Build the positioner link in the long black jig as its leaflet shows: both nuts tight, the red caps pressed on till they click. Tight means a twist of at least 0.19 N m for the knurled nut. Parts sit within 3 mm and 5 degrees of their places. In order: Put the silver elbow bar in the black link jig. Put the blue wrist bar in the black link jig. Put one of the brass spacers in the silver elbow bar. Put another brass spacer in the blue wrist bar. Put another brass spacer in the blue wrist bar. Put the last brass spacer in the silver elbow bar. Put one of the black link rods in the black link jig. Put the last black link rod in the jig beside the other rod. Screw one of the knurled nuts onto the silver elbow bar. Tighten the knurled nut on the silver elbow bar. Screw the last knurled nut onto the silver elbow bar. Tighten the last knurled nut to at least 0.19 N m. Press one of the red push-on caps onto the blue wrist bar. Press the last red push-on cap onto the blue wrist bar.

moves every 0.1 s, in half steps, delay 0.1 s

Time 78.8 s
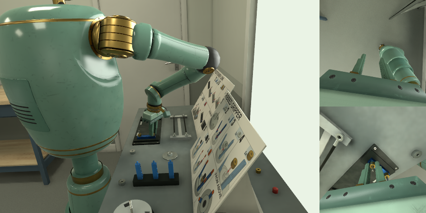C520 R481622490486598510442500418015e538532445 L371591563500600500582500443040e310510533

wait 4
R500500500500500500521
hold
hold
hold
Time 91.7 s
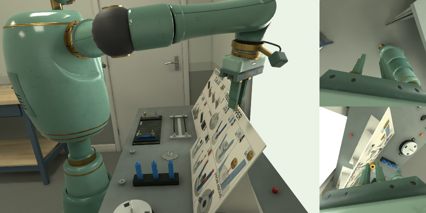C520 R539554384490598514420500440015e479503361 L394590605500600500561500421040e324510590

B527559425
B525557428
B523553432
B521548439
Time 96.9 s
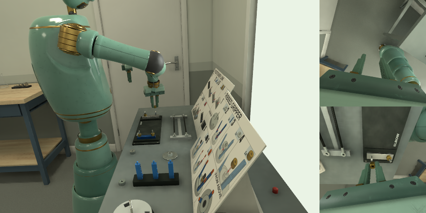C520 R484610555496598517403500475015e490535476 L439591646500600500526500403040e373510663

R500510500
R502510501
R502510501
R500510500
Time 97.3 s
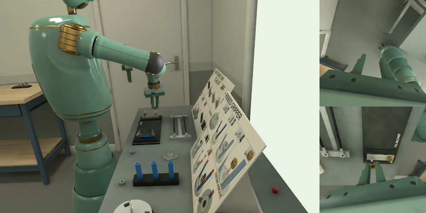C520 R484612555496598517403500475015e490536476 L439591646500600500526500403040e373510663

R500510500
R500510500
R498510499
R498512499
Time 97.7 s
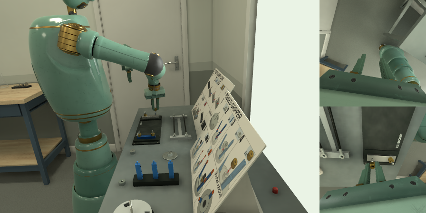C520 R484614555496598517403500475015e489537477 L439591646500600500526500403040e373510663

R498512499
R498512499
R500510500
R498510499
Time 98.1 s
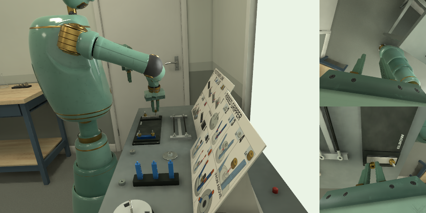C520 R484617555496598517403500475015e488539477 L439591646500600500526500403040e373510663

R499510497
R499512497
R499512497
R500510500
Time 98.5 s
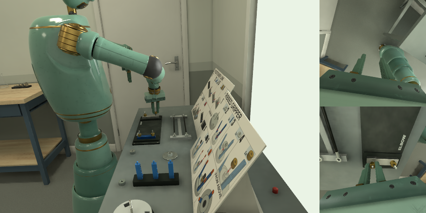C520 R484619555496598517403500475015e488540478 L439591646500600500526500403040e373510663

R500510500
R498510499
R499510497
R499508497
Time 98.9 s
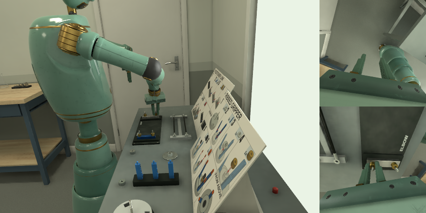C520 R484622555496598517403500475015e487542478 L439591646500600500526500403040e373510663

hold
hold
R500500500500500500500
hold
hold
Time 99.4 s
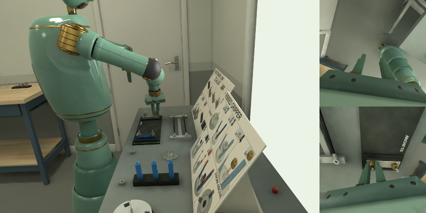C520 R484622555496598517403500475015e487542478 L439591646500600500526500403040e373510663

hold
R501500498500500500521
hold
hold
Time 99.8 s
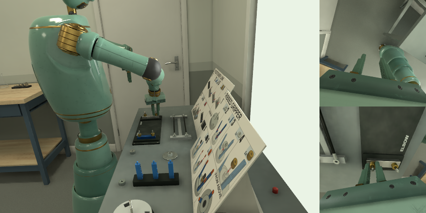C520 R484622555496598517403501475029e487542478 L439591646500600500526500403040e373510663

hold
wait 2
R498490499
R499476497
R507450494498504499500
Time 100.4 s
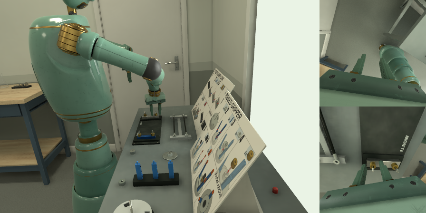C520 R484621555496598517403500475036e487542478 L439591646500600500526500403040e373510663

R514426490496506500488
R528414483492512499500
R545416472490516498500
R562440459489520500500
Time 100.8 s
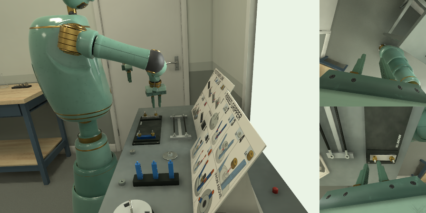C520 R488607553498599514402501480024e491532475 L439591646500600500526500403040e373510663

R574474451487522500500
R574518451485522499500
R566556456487520500500
R545576470489516500500
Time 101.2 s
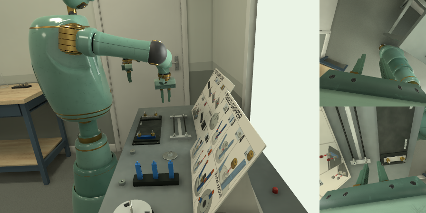C520 R502601543500600505400500496024e493526471 L439591646500600500526500403040e373510663

R526576482494512500500
R512556490
R502534494499502497500
R499516497
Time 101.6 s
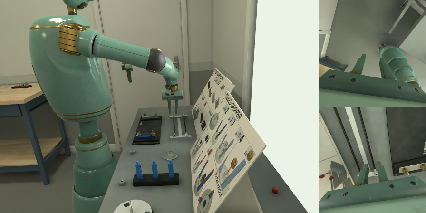C520 R510616539499600500400499505024e491533474 L439591646500600500526500403040e373510663

hold
R499500502
hold
hold
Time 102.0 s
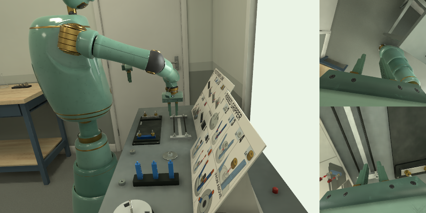C520 R509619538500600500400500506024e490534475 L439591646500600500526500403040e373510663

hold
R500508500500498500500
R500518500
R498530499500498500500
R498536499
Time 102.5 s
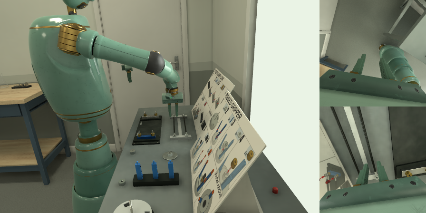C520 R510621538500600500400500505024e490536475 L439591646500600500526500403040e373510663

R501530498
R499520497
R498508499
R500502500
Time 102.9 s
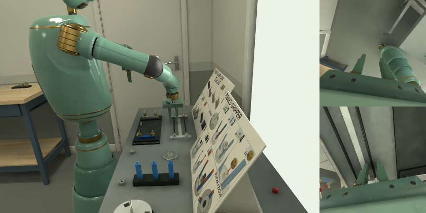C520 R509627538500600500400500504024e488539477 L439591646500600500526500403040e373510663

hold
R500500500500500500476
hold
hold
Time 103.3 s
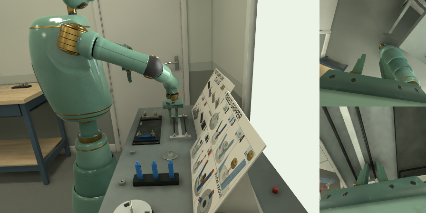C520 R510628538500600500400500504008e488540477 L439591646500600500526500403040e373510663

R498498499
hold
hold
hold
R498486499
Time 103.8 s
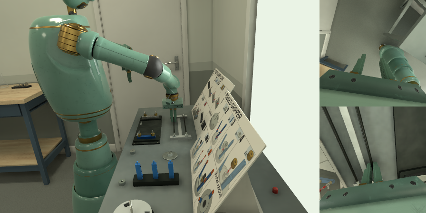C520 R509627538500600500400500504006e488540477 L439591646500600500526500403040e373510663

R494470500
R478450502
R457436501
R428436503
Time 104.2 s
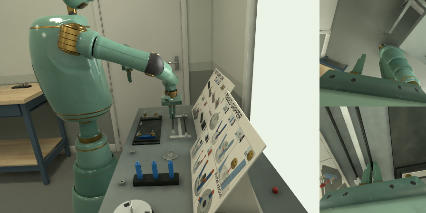C520 R507621539500600500400500504006e490536475 L439591646500600500526500403040e373510663

R401446503
R382464503e501496492
R375482504
R390498504
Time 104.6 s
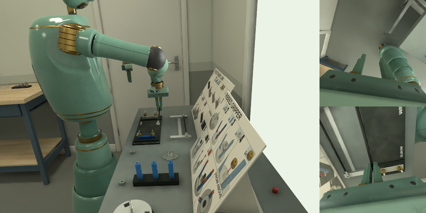C520 R487610539501600500400501504006e492531471 L439591646500600500526500403040e373510663

R414510502
R446516501
R472516500
R489510500
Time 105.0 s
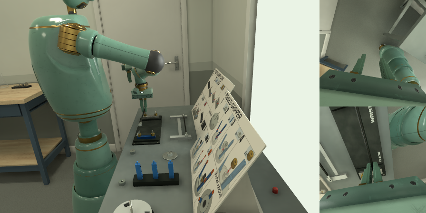C520 R469611540500600500400500504006e490535474 L439591646500600500526500403040e373510663

hold
hold
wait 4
R501504498
R501510498
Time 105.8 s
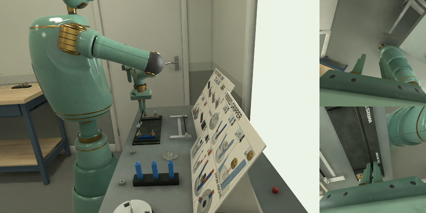C520 R467612540500600500400500504006e490536474 L439591646500600500526500403040e373510663

R501520498
R500526500
R500522500
R500514500
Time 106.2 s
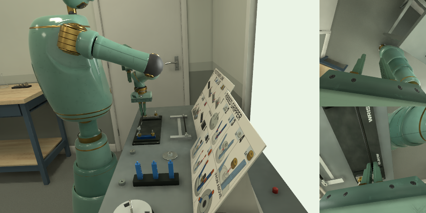C520 R468616540500600500400500504006e489538475 L439591646500600500526500403040e373510663

R500506500
hold
hold
R500502500
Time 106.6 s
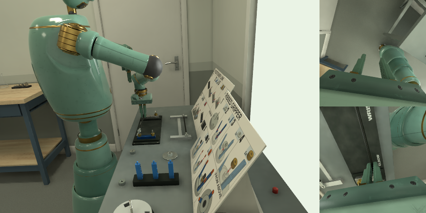C520 R468619540500600500400500504006e488539475 L439591646500600500526500403040e373510663

R500506500
R500510500
R498512499
R498510499
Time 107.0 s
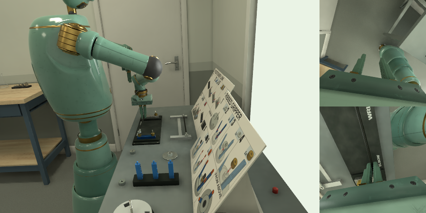C520 R468620540500600500400500504006e488540475 L439591646500600500526500403040e373510663

R501508498
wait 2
R500500500
hold
R500500500500500500518
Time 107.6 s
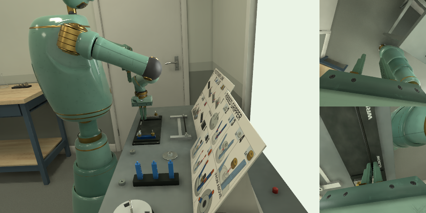C520 R468622540500600499400500504006e487541475 L439591646500600500526500403040e373510663

hold
hold
hold
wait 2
R500486500
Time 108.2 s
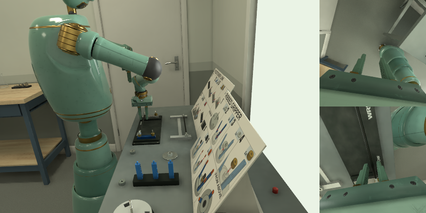C520 R468622540500600499400500504024e487541475 L439591646500600500526500403040e373510663

R503470499
R509444499
R519420501
R543414499
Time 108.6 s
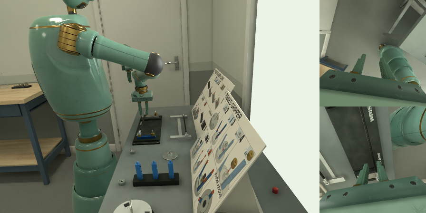C520 R469612540500600500400500504024e489537474 L439591646500600500526500403040e373510663

R567424497
R591454498500502500500
R608486496
R619516496
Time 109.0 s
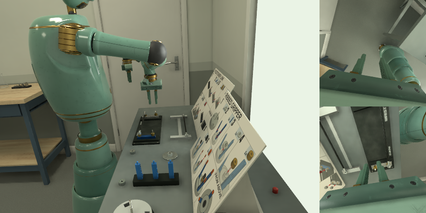C520 R486600539500600500400500505024e493525470 L439591646500600500526500403040e373510663

R624534493
R621544492
R612550493
R588552494
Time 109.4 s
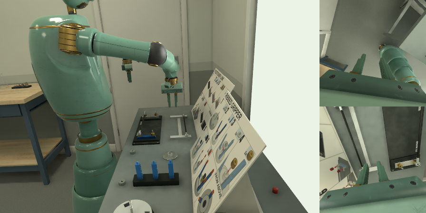C520 R512607538499600500400499505024e493526472 L439591646500600500526500403040e373510663

R562552495501500498500
R533542497
R511530500
R502516501
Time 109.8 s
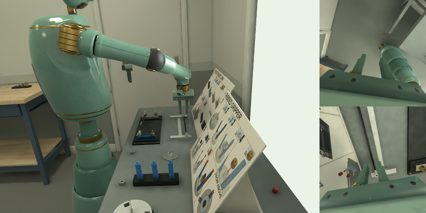C520 R524617537499600500400499505024e490533480 L439591646500600500526500403040e373510663

hold
R498500499
R498500499
hold
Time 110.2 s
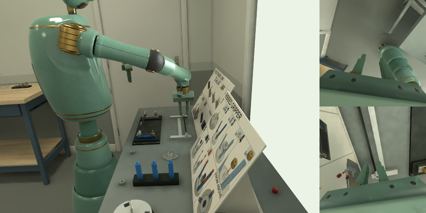C520 R524618537500600500400500505024e490534481 L439591646500600500526500403040e373510663

hold
R498508499
R497518501
R497530501
R498538499500498500500
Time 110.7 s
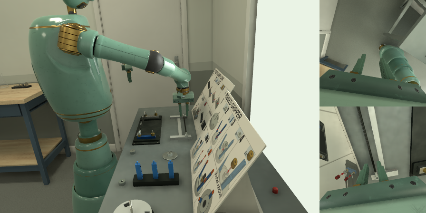C520 R524620538500600500400500505024e489535482 L439591646500600500526500403040e373510663

R498530499
R500518500
R500508500
hold
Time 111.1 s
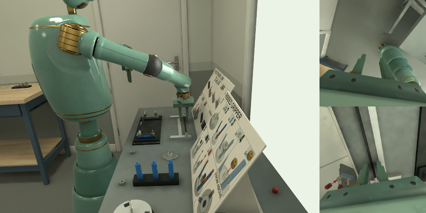C520 R524627538500600500400500504024e487539485 L439591646500600500526500403040e373510663

hold
hold
R501500498500500500476
hold
hold
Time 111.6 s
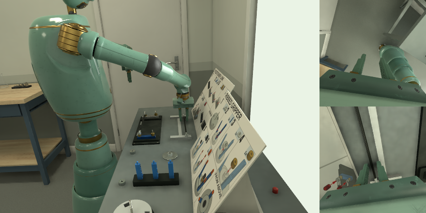C520 R524627538500600500400500504022e487540485 L439591646500600500526500403040e373510663

hold
hold
hold
R497486501
R493470502
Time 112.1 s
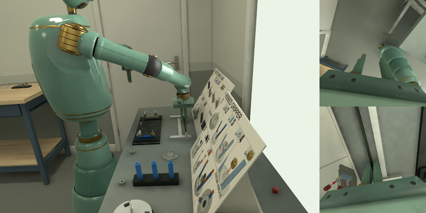C520 R524627538500600500400500504006e487540485 L439591646500600500526500403040e373510663

R480450501
R461436500e522466453
R432436500e519468449
R405444503
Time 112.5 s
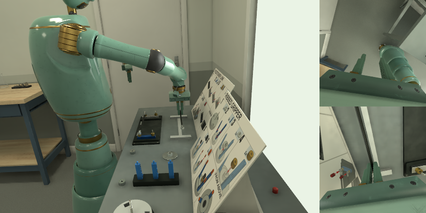C520 R517616538501600500400501504006e490534478 L439591646500600500526500403040e373510663

R385462504
R379480504499500502500
R394498503
R416510501
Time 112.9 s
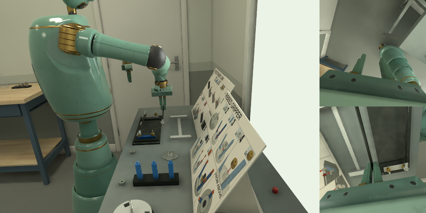C520 R493609539501600500400501504006e492530470 L439591646500600500526500403040e373510663

R447516499
R474516501
R491510501
hold
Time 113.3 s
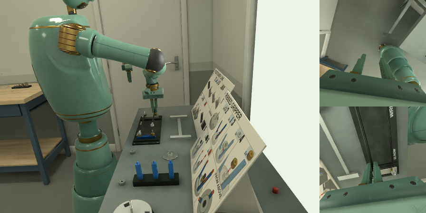C520 R484612539500600500400500504006e491532471 L439591646500600500526500403040e373510663

hold
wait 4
R498504499
R498510499
R500518500
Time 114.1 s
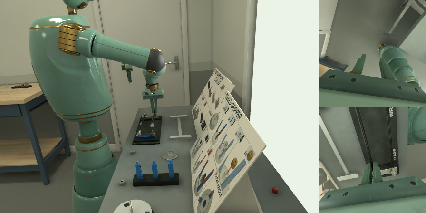C520 R483613539500600500400500504006e491533471 L439591646500600500526500403040e373510663

R500524500
R498522499
R499516497
hold
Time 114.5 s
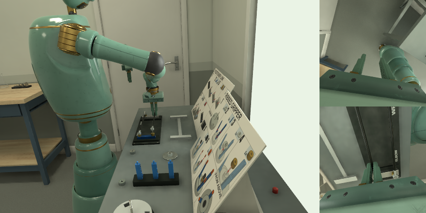C520 R483617539500600500400500504006e490536472 L439591646500600500526500403040e373510663

hold
hold
R500502500
R500506500
